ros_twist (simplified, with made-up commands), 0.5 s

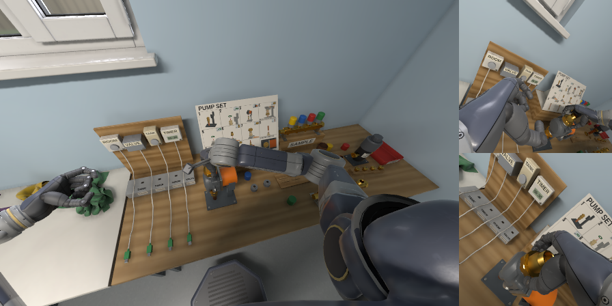R 473 -31 278, 0 1 -100, 97 25 0, 50, tips 14 14 124, 23 79 125, 6 80 125, -10 43 56, -22 42 51. L 413 290 400, 8 -95 -30, -100 -9 0, 30, tips 16 -16 107, 16 -78 107, 6 -44 74, -10 -40 66, -22 -39 59. Base. Head -14 49. Camera 109 -19 788, 64 -16 -75, -25 -97 0

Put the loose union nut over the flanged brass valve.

right_twist: {linear: {x: 0.001, y: 0.000, z: -0.001}, angular: {x: 0.00, y: 0.01, z: -1.85}}
right_gripper: {position: 0.035}
right_thumb: {thumb_x: 0.000, thumb_y: 0.000, thumb_z: 0.000}
right_index: {index_x: 0.000, index_y: 0.000, index_z: 0.000}
right_middle: {middle_x: 0.000, middle_y: 0.000, middle_z: 0.000}
right_ring: {ring_x: 0.000, ring_y: 0.000, ring_z: 0.000}
right_little: {little_x: 0.000, little_y: 0.000, little_z: 0.000}
left_twist: {linear: {x: 0.000, y: 0.002, z: 0.000}, angular: {x: 0.00, y: 0.00, z: 0.00}}
left_gripper: {position: 0.030}
left_thumb: {thumb_x: 0.000, thumb_y: 0.000, thumb_z: 0.000}
left_index: {index_x: 0.000, index_y: 0.000, index_z: 0.000}
left_middle: {middle_x: 0.000, middle_y: 0.000, middle_z: 0.000}
left_ring: {ring_x: 0.000, ring_y: 0.000, ring_z: 0.000}
left_little: {little_x: 0.000, little_y: 0.000, little_z: 0.000}
cmd_vel: {linear: {x: 0.000, y: 0.000}, angular: {z: 0.000}}
head: {pan: 0.00, tilt: 0.00}
